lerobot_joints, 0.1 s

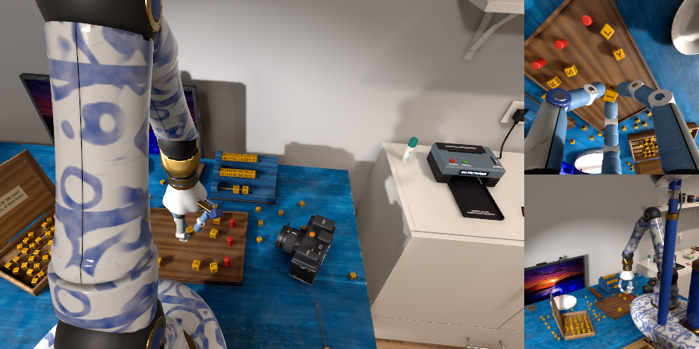R joints 6 21 8 133 -2 29 -113, 375 17 123, -5 3 -100, -45 89 5, 18, tips 0 -18 146, 14 8 147, -15 8 146. Torso joints 589. Base. Camera -78 -167 731, 73 3 -68, 7 -100 3
{"j1.pos": 6.1, "j2.pos": 21.4, "j3.pos": 8.4, "j4.pos": 133.2, "j5.pos": -2.1, "j6.pos": 28.5, "j7.pos": -113.4, "grip.pos": 13, "thumb_x.pos": 0.0, "thumb_y.pos": -17.5, "thumb_z.pos": 146.4, "index_x.pos": 14.2, "index_y.pos": 8.2, "index_z.pos": 146.5, "middle_x.pos": -15.4, "middle_y.pos": 8.0, "middle_z.pos": 146.4, "t1.pos": 588.7, "forward.pos": 0.0, "left.pos": 0.0, "turn_left.pos": 0.0}

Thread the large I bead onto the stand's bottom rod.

{"j1.pos": 4.6, "j2.pos": 24.4, "j3.pos": 2.3, "j4.pos": 126.5, "j5.pos": 1.3, "j6.pos": 30.7, "j7.pos": -98.6, "grip.pos": 2, "thumb_x.pos": 0.0, "thumb_y.pos": -15.0, "thumb_z.pos": 145.4, "index_x.pos": 8.8, "index_y.pos": 5.1, "index_z.pos": 143.8, "middle_x.pos": -10.7, "middle_y.pos": 5.9, "middle_z.pos": 144.2, "t1.pos": 588.7, "forward.pos": -0.1, "left.pos": 0.0, "turn_left.pos": 0.0}
